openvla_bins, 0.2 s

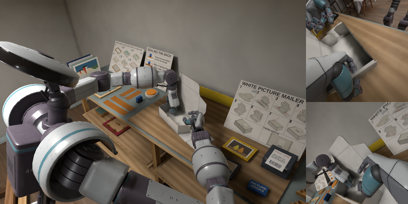R 191 85 1278, -58 -15 80, 78 -41 48, 4, tips 8 50 145, 22 98 148, 8 51 83. L 121 52 1524, -9 54 84, -43 -78 46, 4, tips 26 -39 132, 29 -72 132, 9 -55 79. Base. Camera 938, -9 -82 -57

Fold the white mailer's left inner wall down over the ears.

125 133 126 107 144 130 67 136 118 119 130 123 121 128 128 128 128 128 128 128 128 128 0 128 128 128 128 128 128 128 128 128 128 128 128
